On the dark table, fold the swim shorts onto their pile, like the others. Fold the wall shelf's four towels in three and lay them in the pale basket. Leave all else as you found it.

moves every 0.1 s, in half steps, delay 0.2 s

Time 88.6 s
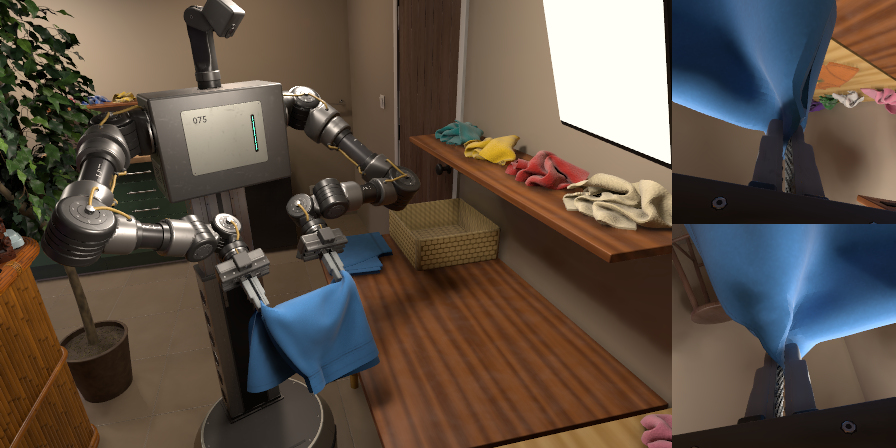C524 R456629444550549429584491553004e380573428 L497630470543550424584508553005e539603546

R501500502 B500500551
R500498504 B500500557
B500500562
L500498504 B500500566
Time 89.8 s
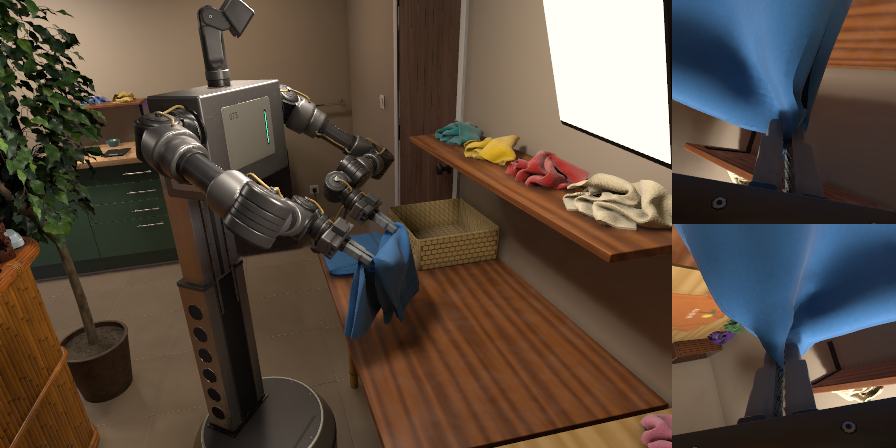C524 R517630492581549469540491591004e460573436 L537630537577550461540509591005e529603621

B500500585
B500500585
B500500582
R497498499 B500500581
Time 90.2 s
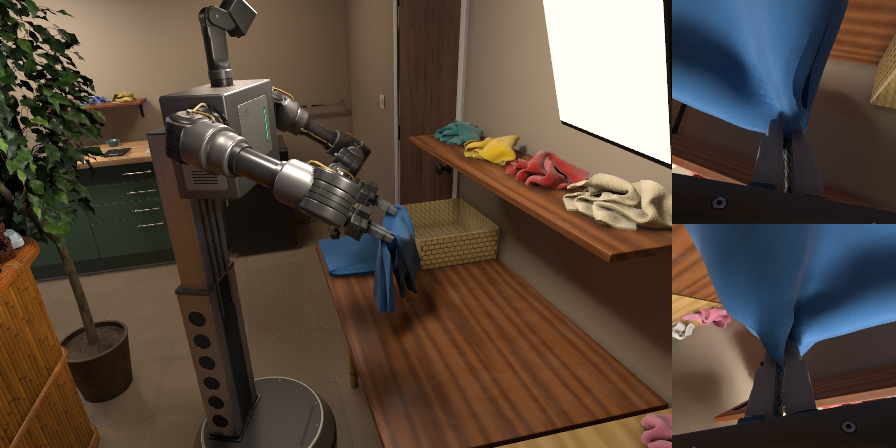C524 R533630523586550491515491598004e492573454 L540630571585550482516509598005e511603651

B500500580
B500500578
B500500574
B500500571
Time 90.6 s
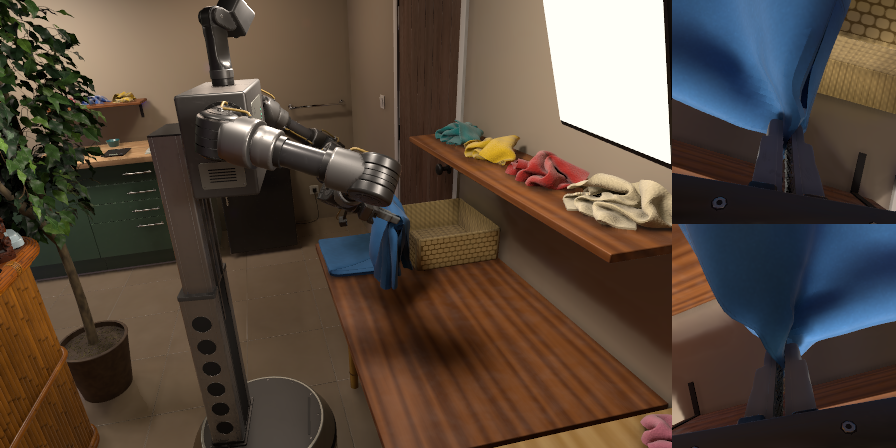C524 R540630555586549513491491599004e517573478 L535630603587550503491509599005e487603674

B500500566
B500500562
B500500557
B500500552
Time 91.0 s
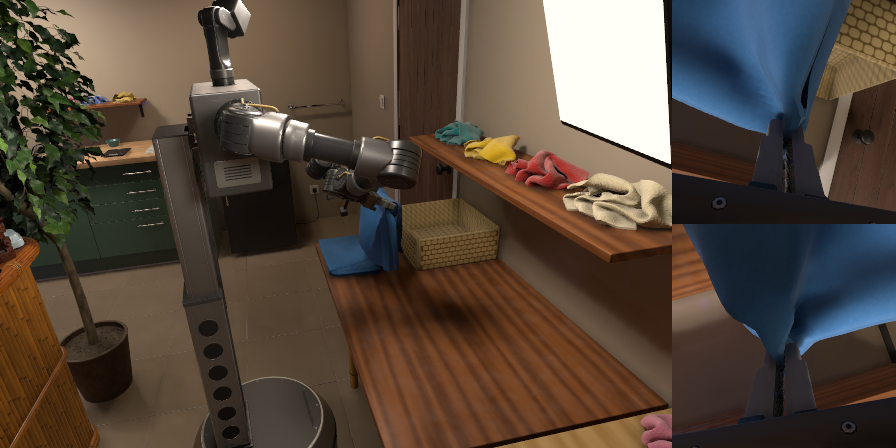C524 R539630583581549530470491595004e534573504 L524630630584550522470509595005e462603688

B500500547
R499498498 B500500542
L501500497 B500500536
R501498497 B500500529
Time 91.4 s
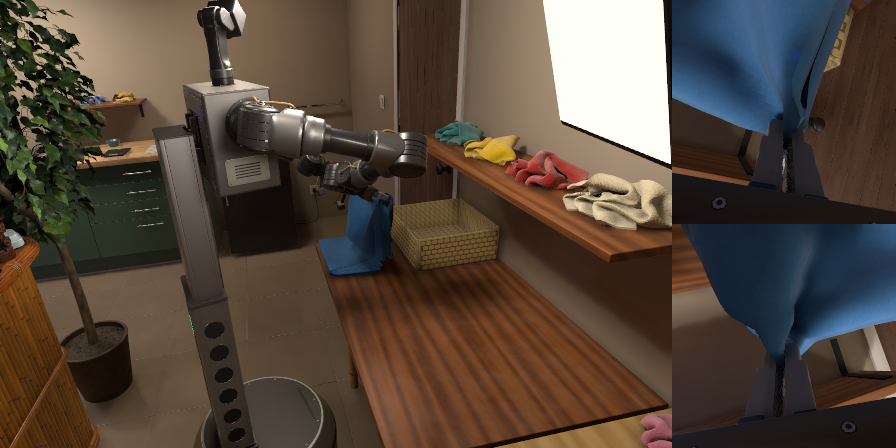C524 R535630603576549543456491589004e542573525 L513630647580550534456509589005e442603696

B500500523
B500500516
R500500496 L501498497 B500500510
hold
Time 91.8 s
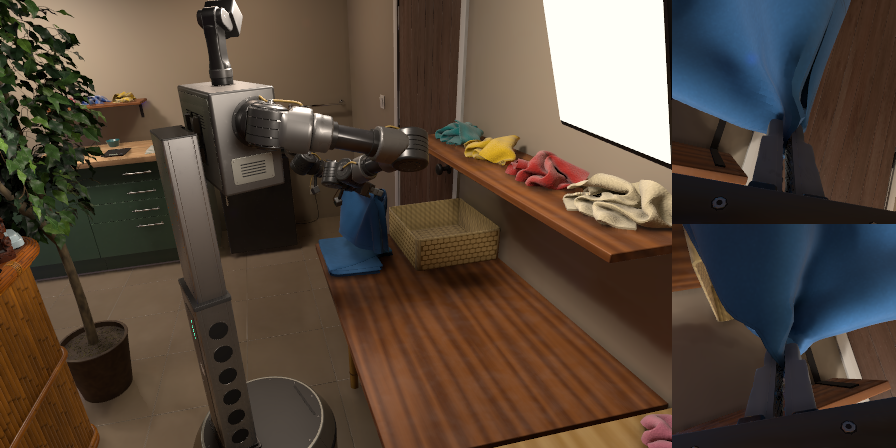C524 R532630613572549549448491585004e546573537 L506630655576550541449509585005e430603698

hold
hold
hold
hold
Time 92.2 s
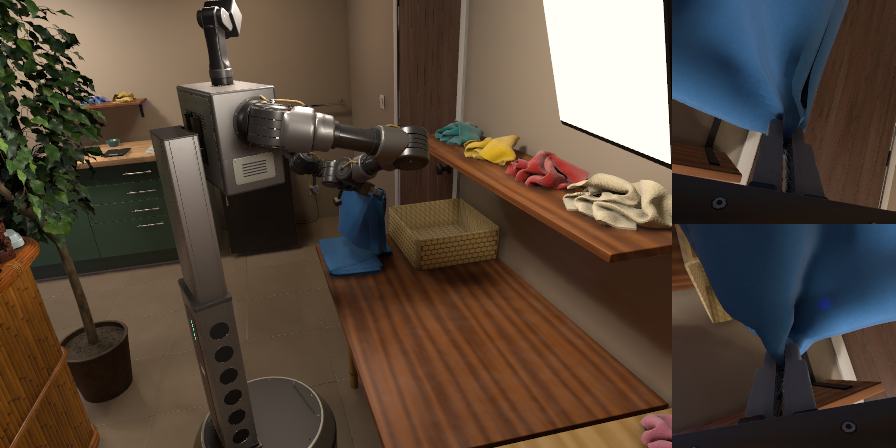C524 R531630614571549550447491584004e546573540 L505630656576550542448509585005e428603698

hold
R512500512498508501500 L534500519500508500500
R524500522499516503500 L568500533499516503500
R529502523500518504500 L578500540498518505500
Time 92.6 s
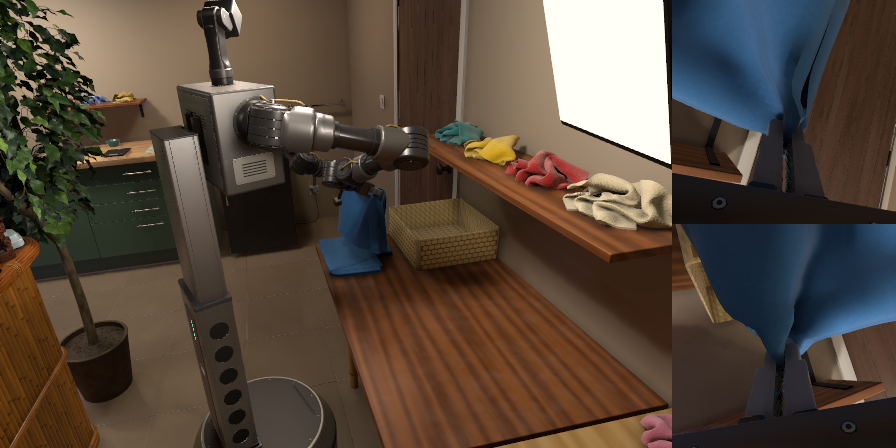C524 R531630614571549549447491585004e546573540 L506630656576550541448509585005e428603698

R527502522500516504500 L564504535496518506500e568326538
R521502521499516503500 L554504538498516505500e553334530
R518502518499518503500 L551504540498518505500e524378517
R515500517499518503500 L547504532498520505500e506428513
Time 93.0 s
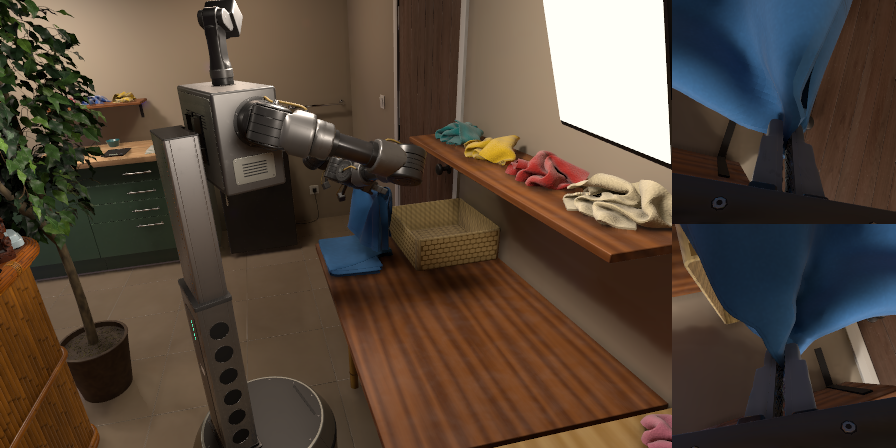C524 R537630619575553540459491591004e543584538 L520630663579552532458508591005e440578705

R512504514497520504500 L543502528497522504500e496454511
R512506510497520504500 L537504520497522504500e492472511
R510508506500520504500 L530504512497522504500
R505512502500518504500 L518508505497520504500
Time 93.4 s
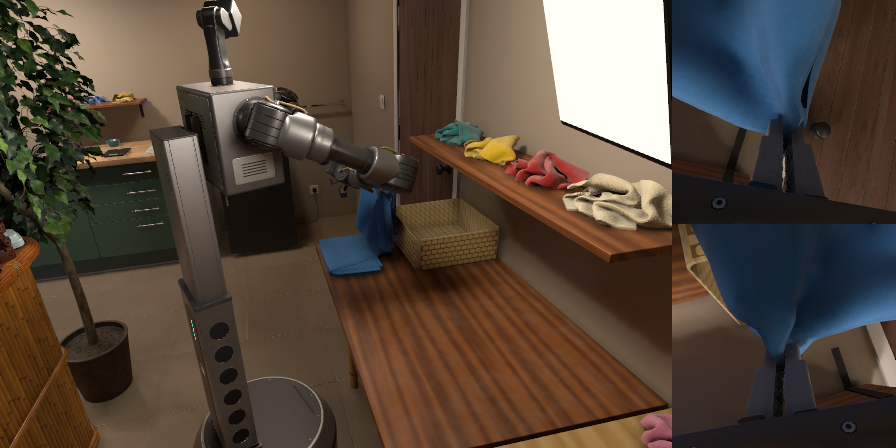C524 R540631622578555529471491595004e539591541 L529631670581555520470508595004e443560708

R501518497498514505500 L506516499498514505500
R496528497 L497528499500508504500
R494542496499502503500 L492544497500504504500
R489550496500500504500 L487550497500502504500e502526495
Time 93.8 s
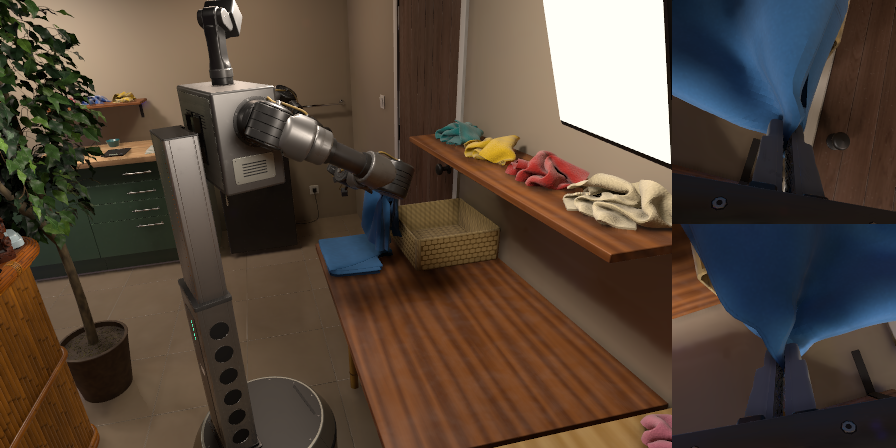C524 R541634623579558520482491598004e535595545 L533634671581558510481509598004e442558709

R483542497499500507500 L482542495498500505500e499518498
R473528495499500507500 L475528495498500505500e491512504
R461518493498500505500 L462520492498500505500e477520512
R454516492498500505500 L454516492498502505500e468524516
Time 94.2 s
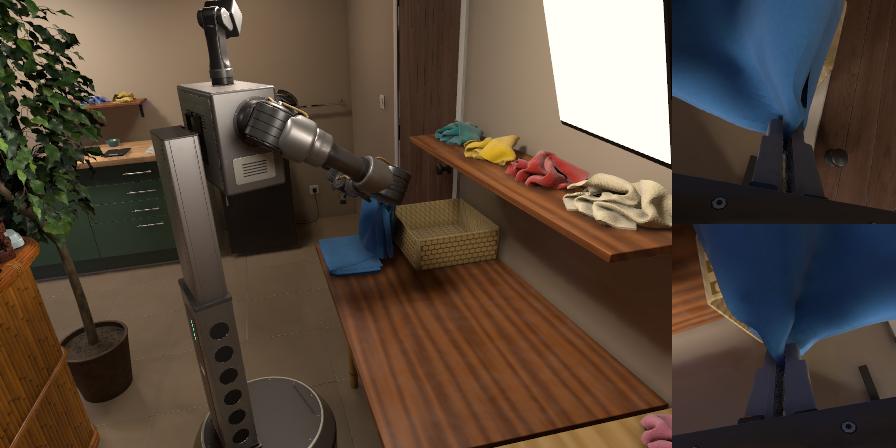C524 R539643622577561519483491598004e533599545 L530643670579561509482509598004e442562708

R452516493498500505500 L452516493498502505500e470520515
R454520492498500505500 L454520494501502506500
R458522492498500505500 L458522492501500506500
R458526492499500507500 L458524492500500504500
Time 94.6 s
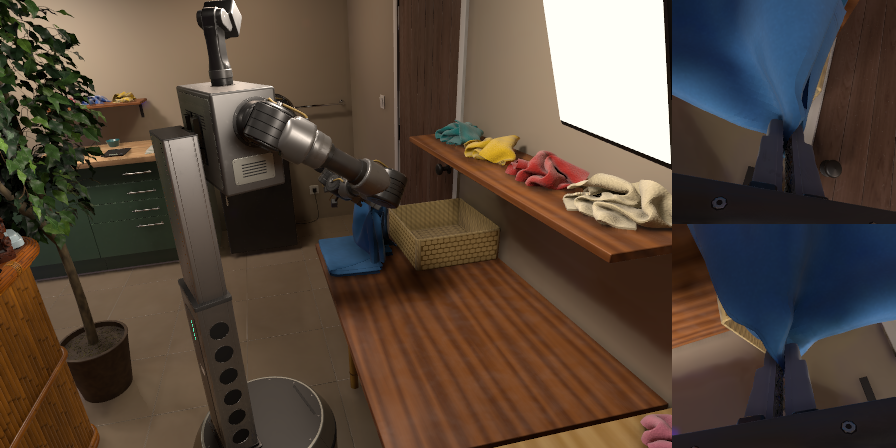C524 R530647621575564519483491598004e531602546 L521647669577564508483509598004e437566711

R457526490 L457526490498500505500
R455526491500500504500 L456526493498500505500
R456526493498498505500 L459526494498502505500e472524507
R459528494499498507500 L459530494498502505500e464532509
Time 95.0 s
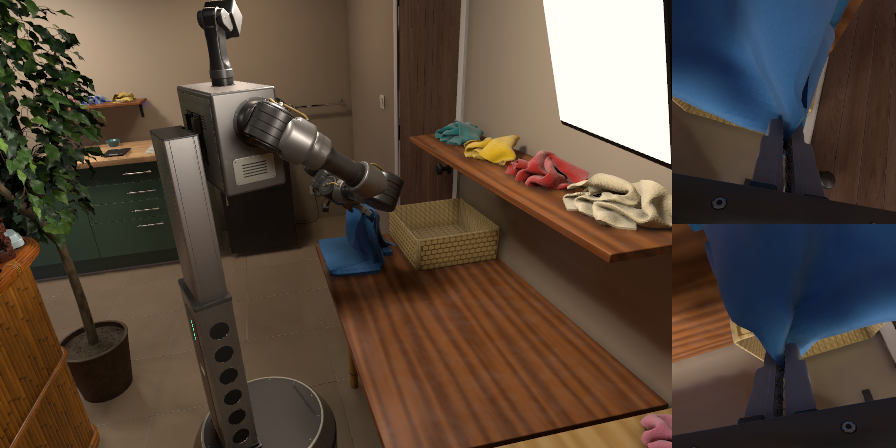C524 R522652619572566519483491598004e528605548 L513652667574567507482509598004e433569712

R461530493499500507500 L460530491500500504500
R461530493499500507500 L460530491501500506500
R461530493498500505500 L462530492499500507500
R462532492498500505500 L463532494498502505500
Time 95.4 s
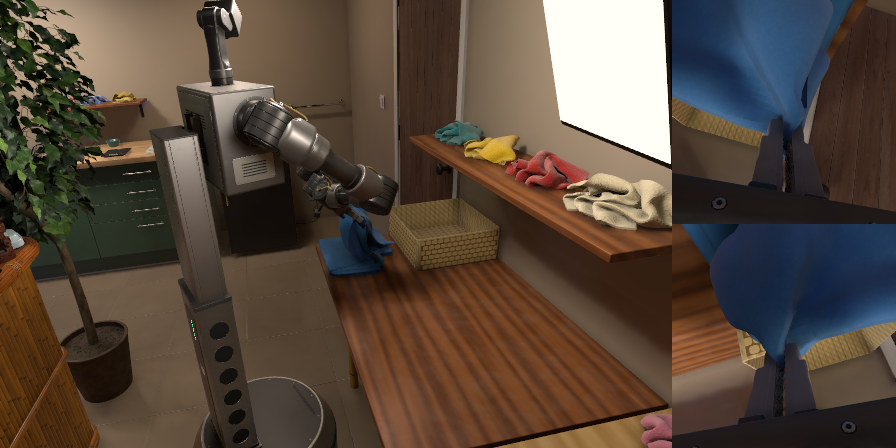C524 R513658618569570519483491598004e525608549 L505658666571570507482509598004e427575714

R462534492499500507500 L461534493498502505500
R462534492499500507500 L462532494499500507500
R463532494499500507500 L463532494499500507500e477526498
R462534492499498507500 L463534494499500507500e470532499
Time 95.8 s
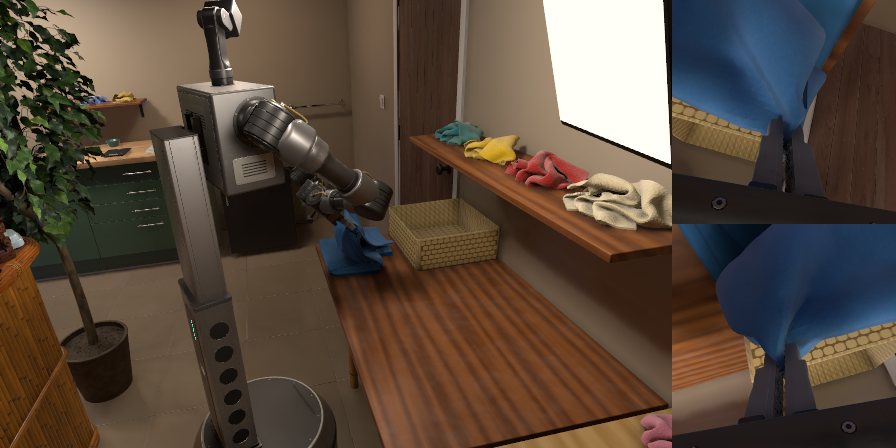C524 R506664616566573518483491598004e521612550 L497664665568573505483509598004e423579714

R463534494499498507500 L462536492499502507500
R465536493499500507500 L465536493499502507500
R468536494499500507500 L468536494499500507500
R470538493497500508500 L471538495499500507500
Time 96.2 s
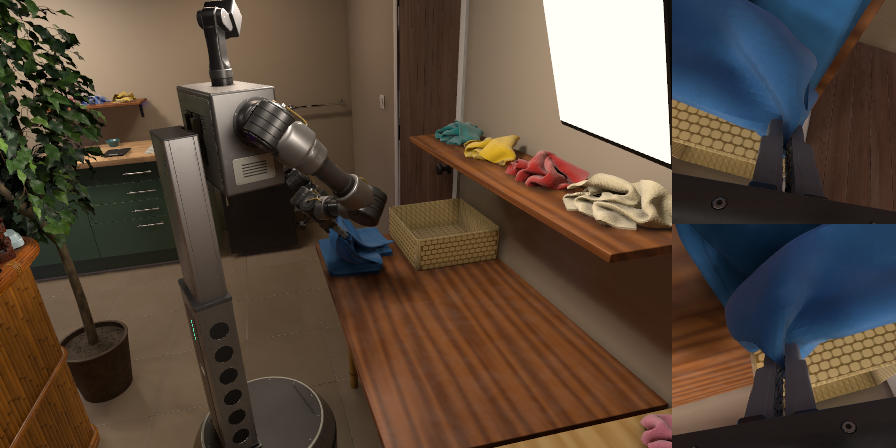C524 R498671615562576518482491598004e516616550 L490671663565576505483509598004e419585714

R472538494497500508500 L471538495499502507500
R473538495498500510500 L473538495497502508500
R473538495500498509500 L473538495497500508500e501510493
R476538496500498509500 L476538496498500510500
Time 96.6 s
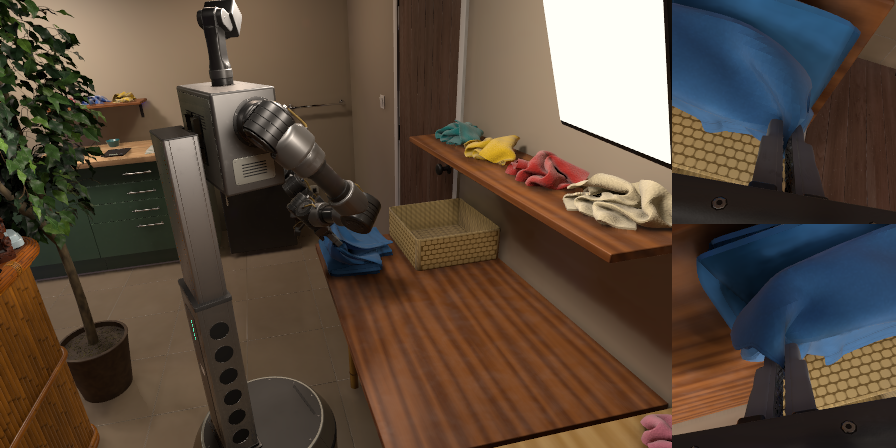C524 R493679614558579517483492598004e511621548 L484679662561579504483509598004e416589713

R480536496499498507500 L480536496500502509500
R483534497499500507500 L482536495500502509500
R483534497499500507500 L482534495499500507500
R483532497498500510500 L485532496497500508500e489522492
